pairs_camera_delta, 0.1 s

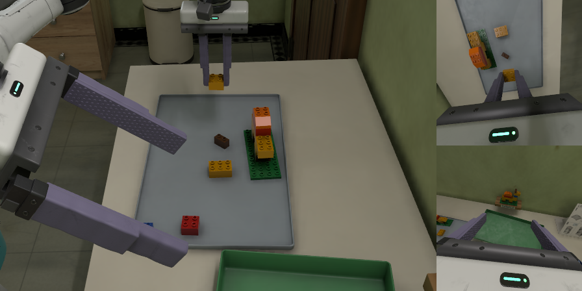R -43 38 479, 80 43 41, 5 64 -77, 128. L -4 -141 1140, 2 76 65, -100 -1 5, 30. Base. Camera 774, -3 -77 -64

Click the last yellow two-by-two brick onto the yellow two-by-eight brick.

R: position x=+0 y=+0 z=+0 | L: position x=+35 y=+27 z=-34 rotation rx=-0.2 ry=-1.2 rz=-1.7 grip=-9 | base forward=+0 left=+0 turn_left=+0.0
